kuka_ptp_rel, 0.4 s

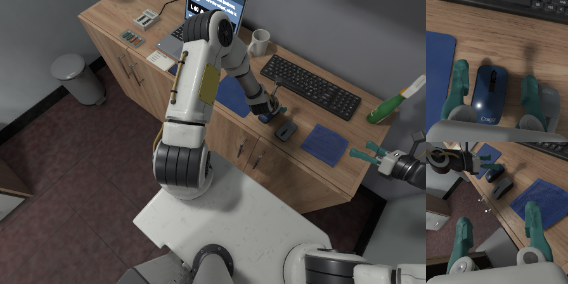R joints 57 43 39 115 -135 -50 -114, 447 -160 210, 23 83 -51, 86 -42 -30, 72. L joints 31 62 34 115 -164 35 -47, 532 148 62, 69 -7 -72, -10 -99 0, 72. Torso joints 713. Camera -11 36 792, 32 25 -91, 62 -78 0

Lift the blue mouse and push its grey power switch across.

R: PTP_REL {A1 0.01, A2 0.14, A3 -0.04, A4 0.00, A5 -0.02, A6 0.07, A7 -0.12}
L: PTP_REL {A1 3.95, A2 10.48, A3 3.94, A4 -5.28, A5 -0.75, A6 2.86, A7 -7.80}
SET_torso({t1 0.9})
